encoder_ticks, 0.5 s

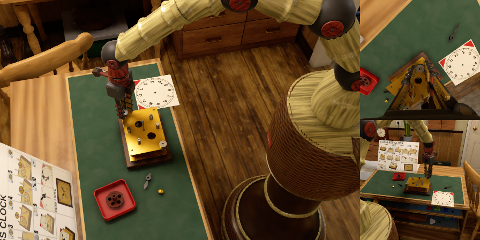R joints 6 38 29 68 0 45 -165, 719 -76 122, 0 0 -100, -37 -93 0, 23. Torso joints 385. Base. Camera 556 718 1220, -3 -57 -82, -100 1 3
2121,2481,2373,2818,2051,2562,174,23,385,0,0,2048

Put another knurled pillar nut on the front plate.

2121,2489,2375,2815,2051,2555,174,13,385,0,0,2048
